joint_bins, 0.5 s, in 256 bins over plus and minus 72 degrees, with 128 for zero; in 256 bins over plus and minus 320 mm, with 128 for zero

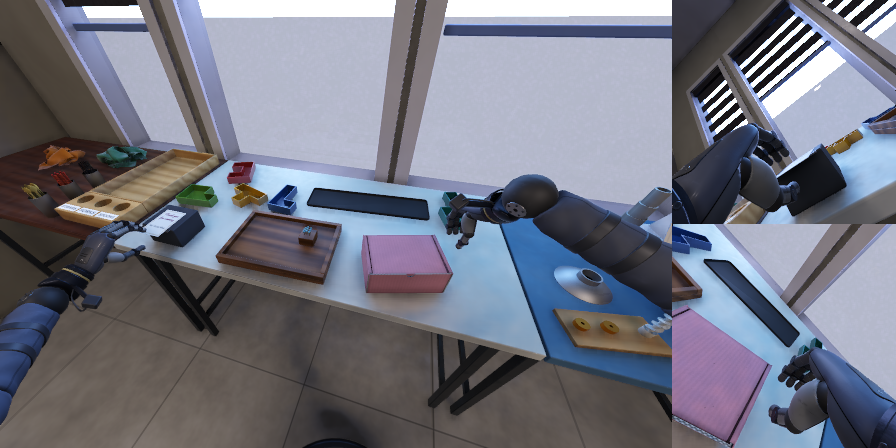R joints 69 58 -63 106 57 -73 42, 583 -272 141, 0 0 -100, 100 7 0, 34, tips 15 22 125, 21 71 125, 4 71 125, -13 72 122, -27 74 109. L joints 7 54 6 56 -18 46 70, 581 598 81, 85 -19 -50, -48 11 -87, 38, tips 15 -21 124, 21 -73 125, 4 -73 125, -13 -74 121, -27 -75 109. Torso joints 616. Base. Head 4 41. Camera 134 5 556, 76 5 -65, 6 -100 0

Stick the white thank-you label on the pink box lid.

128 128 128 128 128 128 128 90 128 128 128 128 128 128 128 128 128 128 128 128 128 128 128 141 125 120 119 125 129 128 67 128 126 128 128 130 128 128 131 128 128 131 128 128 132 128 128 128 128 128 128 128
